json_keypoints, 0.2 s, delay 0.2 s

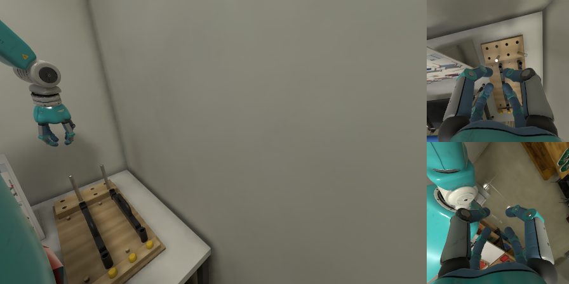R -81 -306 771, -1 -19 -98, -100 0 1, 40, tips 0 -27 123, 27 0 123, 0 27 123, -27 0 123. L 159 776 295, -3 21 -98, 83 55 9, 27, tips 0 20 123, 21 0 123, 0 -20 123, -20 0 123. Base. Head 43 23. Camera 143 63 499, 67 63 -39, 68 -73 0
{"right": {"points": [-80.2, -282.6, 889.1, -51.3, -305.6, 771.0, -111.5, -305.7, 771.7], "thumb": [0.0, -27.0, 123.3], "index": [26.6, 0.0, 122.7], "middle": [0.0, 26.6, 122.7], "ring": [-26.6, 0.0, 122.7]}, "left": {"points": [162.8, 750.0, 412.5, 178.6, 788.5, 297.5, 139.3, 762.7, 293.1], "thumb": [0.0, 20.4, 123.0], "index": [20.9, 0.0, 123.3], "middle": [0.0, -20.3, 123.1], "ring": [-20.2, 0.0, 122.5]}, "base": [0.0, 0.0, 0.000], "head": [0.749, 0.401]}

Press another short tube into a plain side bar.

{"right": {"points": [-80.2, -282.8, 889.0, -51.3, -305.9, 771.0, -111.6, -305.9, 771.6], "index": [26.9, 0.0, 122.8], "middle": [0.0, 26.9, 122.8], "ring": [-26.9, 0.0, 122.8]}, "left": {"points": [143.3, 765.8, 327.3, 160.0, 803.7, 212.2, 125.4, 772.6, 206.5], "thumb": [0.0, 20.3, 123.0], "index": [20.8, 0.0, 123.3], "middle": [0.0, -20.6, 122.6], "ring": [-20.2, 0.0, 121.8]}, "head": [0.746, 0.401]}
